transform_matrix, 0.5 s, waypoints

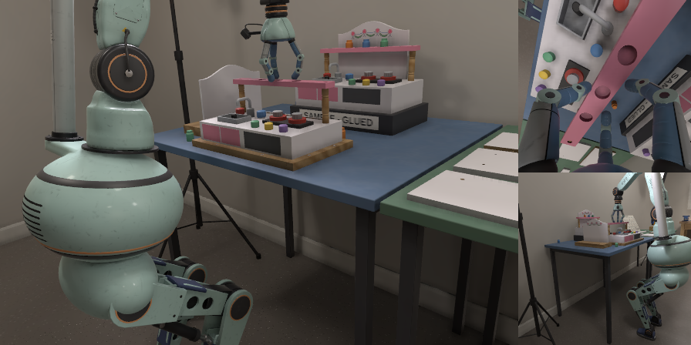R 377 -90 952, 0 0 -100, 100 -1 0, 59, tips 0 -31 147, 34 22 147, -34 23 147. Base. Camera -454 -860 1060, 65 69 -32, 71 -70 -7
matrix: 0.015 1.000 0.004 0.377 1.000 -0.015 0.004 -0.090 0.005 0.004 -1.000 0.952; gripper: 0.059; thumb: 0.000 -0.031 0.147; index: 0.034 0.022 0.147; middle: -0.034 0.023 0.147
base: 0.000 0.000 0.000

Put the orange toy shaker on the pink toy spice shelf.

matrix: 0.015 1.000 0.003 0.376 1.000 -0.015 0.005 -0.090 0.005 0.003 -1.000 0.963; gripper: 0.077; thumb: 0.000 -0.046 0.146; index: 0.041 0.024 0.147; middle: -0.040 0.023 0.146
